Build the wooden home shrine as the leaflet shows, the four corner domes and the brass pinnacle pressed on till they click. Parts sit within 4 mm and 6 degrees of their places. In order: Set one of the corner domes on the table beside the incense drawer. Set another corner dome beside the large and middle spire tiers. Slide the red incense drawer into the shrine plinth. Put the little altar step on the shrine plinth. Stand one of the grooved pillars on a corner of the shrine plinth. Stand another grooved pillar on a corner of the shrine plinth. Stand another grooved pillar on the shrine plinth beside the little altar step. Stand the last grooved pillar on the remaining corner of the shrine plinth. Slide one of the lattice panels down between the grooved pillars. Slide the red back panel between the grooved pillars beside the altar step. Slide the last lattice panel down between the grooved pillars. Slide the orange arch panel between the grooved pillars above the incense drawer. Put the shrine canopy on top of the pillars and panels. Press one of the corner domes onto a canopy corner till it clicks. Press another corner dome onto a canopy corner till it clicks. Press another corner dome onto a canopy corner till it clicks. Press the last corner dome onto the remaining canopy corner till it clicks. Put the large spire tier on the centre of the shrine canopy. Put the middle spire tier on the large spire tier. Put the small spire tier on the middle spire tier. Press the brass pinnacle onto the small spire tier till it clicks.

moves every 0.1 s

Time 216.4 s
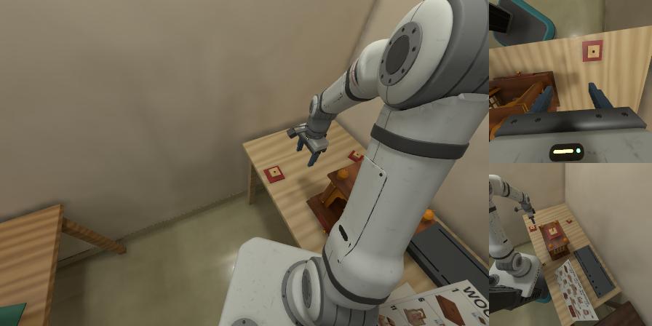C554 R558648370501600500464500593070e550525303

R477553521
R476553521
R476553521
R476553521
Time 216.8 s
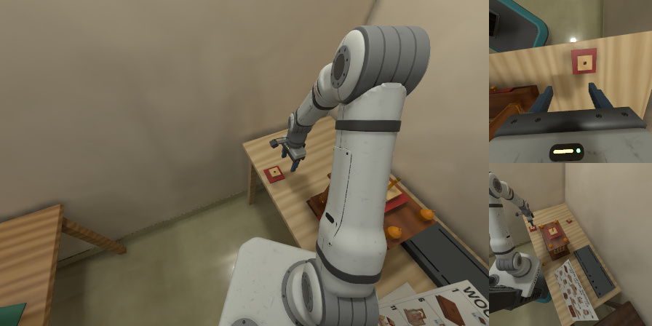C554 R547674380501600500465500594070e547538323

R478550519501501500500
R480545517
R484535514
R489524510
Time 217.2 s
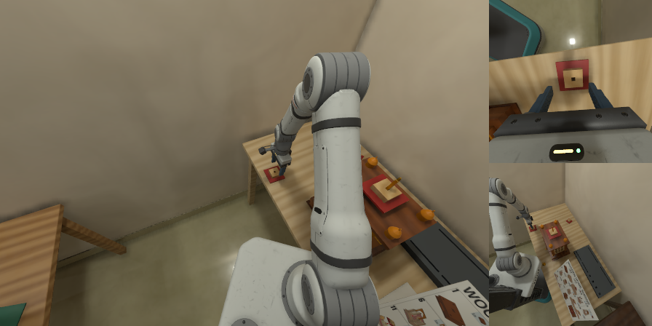C554 R539691387501600501466500594070e541552337

R494512505
hold
hold
hold
hold
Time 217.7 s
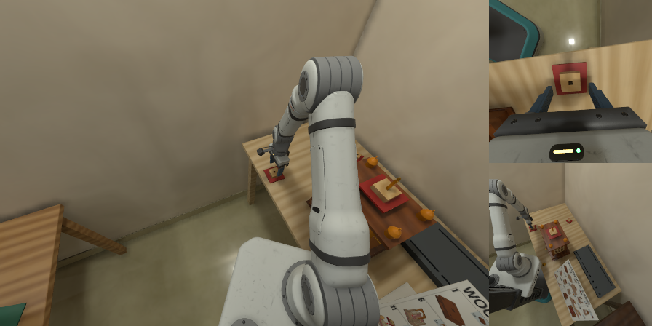C554 R538693388501600501465499594070e540555340

R501506500
R501513500
R500519500
R500520500
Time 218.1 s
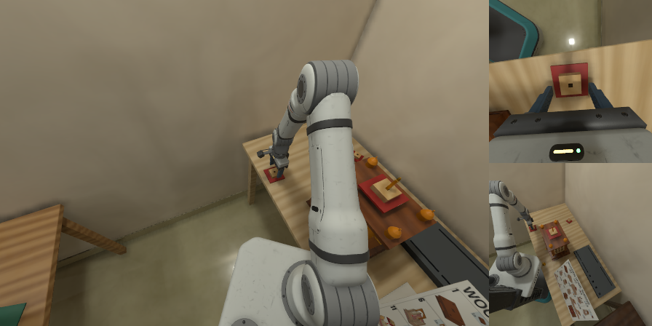C554 R538698388501600501466499594070e540558342

R500517499
R500512500
hold
hold
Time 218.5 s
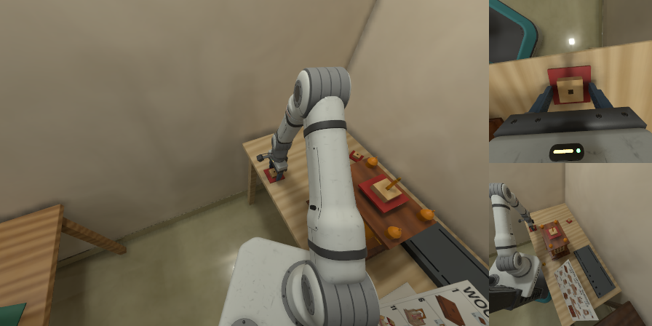C554 R538703388501600501466499594070e540562345

hold
R500500499
R500500500500500500460
R500500500500500500460
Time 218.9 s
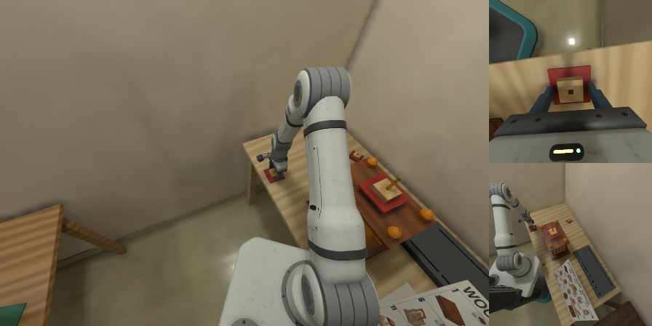C554 R538703388500600501465499594064e540562345

R500500500500500500460
R500500499500500500460
R500500500500500500460
R500500500500500500490
R500498500500500500490
